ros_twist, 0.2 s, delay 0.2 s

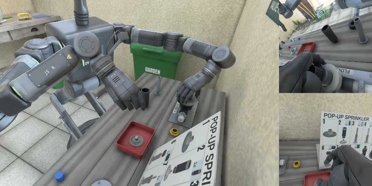R 515 -135 191, 11 41 -90, 97 -26 0, 24, tips 15 20 124, 16 74 125, 7 44 74, -10 40 66, -22 39 59. L 578 149 80, 0 -1 -100, 58 81 -1, 72, tips 18 -3 124, 20 -91 125, 2 -89 125, -13 -83 122, -28 -85 109. Base. Camera 769 -434 511, -52 63 -58, 76 65 2

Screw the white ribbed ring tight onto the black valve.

right_twist: {linear: {x: 0.000, y: 0.000, z: 0.000}, angular: {x: 0.00, y: 0.00, z: 0.00}}
right_gripper: {position: 0.024}
right_thumb: {thumb_x: 0.000, thumb_y: 0.000, thumb_z: 0.000}
right_index: {index_x: 0.000, index_y: 0.000, index_z: 0.000}
right_middle: {middle_x: 0.000, middle_y: 0.000, middle_z: 0.000}
right_ring: {ring_x: 0.000, ring_y: 0.000, ring_z: 0.000}
right_little: {little_x: 0.000, little_y: 0.000, little_z: 0.000}
left_twist: {linear: {x: -0.001, y: 0.003, z: 0.199}, angular: {x: 0.00, y: 0.00, z: 0.00}}
left_gripper: {position: 0.091}
left_thumb: {thumb_x: -0.007, thumb_y: 0.047, thumb_z: -0.005}
left_index: {index_x: 0.005, index_y: -0.046, index_z: 0.001}
left_middle: {middle_x: 0.005, middle_y: -0.052, middle_z: 0.000}
left_ring: {ring_x: 0.000, ring_y: -0.059, ring_z: 0.000}
left_little: {little_x: -0.004, little_y: -0.062, little_z: -0.024}
cmd_vel: {linear: {x: 0.000, y: 0.000}, angular: {z: 0.00}}
